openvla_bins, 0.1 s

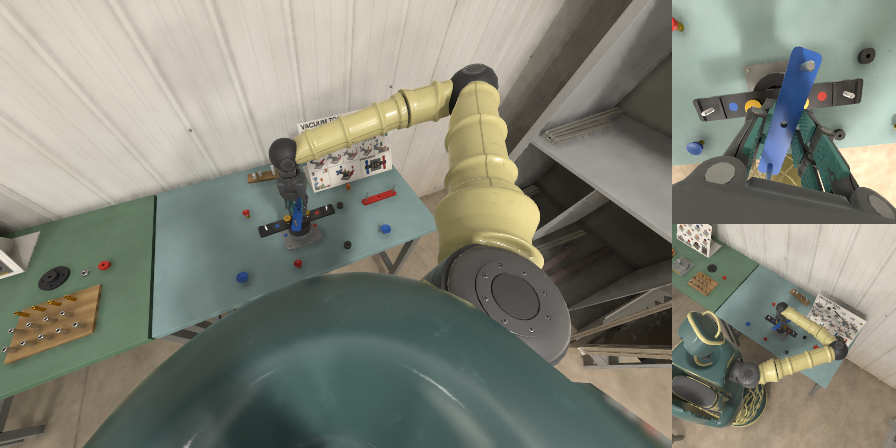R -134 -58 792, 1 55 83, 100 2 -2, 32. Base. Head -33 57. Camera 803, 0 -55 -84

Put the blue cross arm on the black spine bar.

108 134 125 128 118 114 1 128 128 128 128 128
